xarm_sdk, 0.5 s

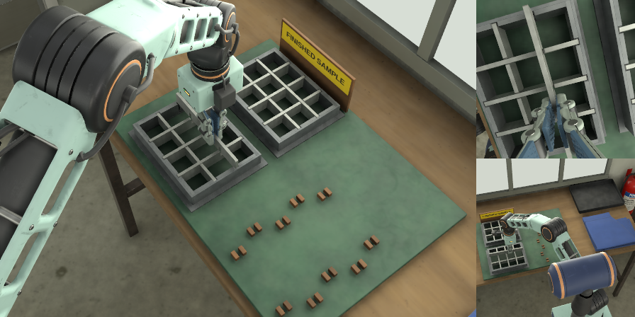R 570 273 70, 0 4 -100, 100 -2 0, 5. Base. Camera 214 -263 905, 35 45 -82, 79 -62 0
arm.set_servo_cartesian([570.1, 273.0, 69.7, 180.0, -2.1, 88.7])
arm.set_gripper_position(31)
base.move(0.0, 0.0, 0.0)

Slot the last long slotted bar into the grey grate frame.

arm.set_servo_cartesian([570.1, 273.8, 46.5, 179.8, -0.4, 88.7])
arm.set_gripper_position(0)
